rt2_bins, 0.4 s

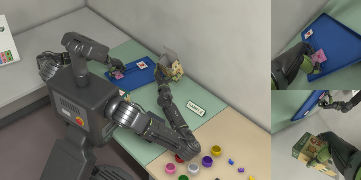R 533 -113 190, 99 1 13, 1 99 -15, 96, tips 16 -12 123, 21 105 124, 3 101 126, -13 100 122, -28 105 102. L 498 231 8, 0 -1 -100, -93 36 -1, 20, tips 17 -22 106, 17 -71 107, 6 -44 66, -10 -40 59, -21 -40 53. Base. Camera -682 -845 1396, 57 45 -69, 61 -79 -2

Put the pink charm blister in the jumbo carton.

0 128 128 128 128 128 128 27 128 128 128 128 128 128 128 128 128 128 128 128 128 128 128 128 128 135 128 128 128 241 128 128 128 128 128 128 128 127 127 128 127 127 128 127 127 128 128 128
